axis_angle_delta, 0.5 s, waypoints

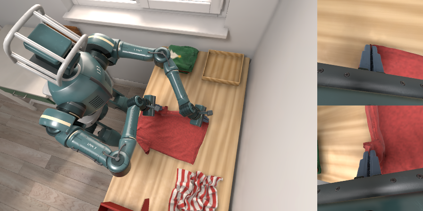R 372 68 95, 38 35 -85, 17 -94 -31, 2. L 641 80 42, 49 18 -85, -7 -97 -25, 3. Base. Camera 627 -311 1045, -25 37 -89, 94 29 -14

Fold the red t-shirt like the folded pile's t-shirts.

right position: -0.9 -4.3 -2.9; rotation: 0.39 0.49 0.78 7.9; gripper: 0.1
left position: -0.2 -2.5 0.0; rotation: 1.00 -0.08 0.00 12.9; gripper: 0.0
base: 0.0 0.0 0.0
